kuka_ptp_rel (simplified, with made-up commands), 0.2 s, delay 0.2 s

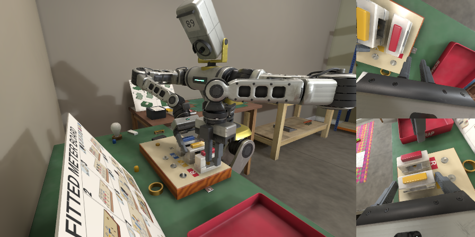R joints 94 -1 -108 108 -118 29 37, 277 219 891, -1 73 -69, 100 1 -1, 98. L joints 122 89 -121 129 -89 91 -130, 309 350 911, 0 1 -100, -18 98 0, 23. Torso joints 358. Base. Camera 621 705 1183, -46 -84 -29, -87 49 -2

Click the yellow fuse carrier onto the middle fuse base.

R: GRIP(79.5)
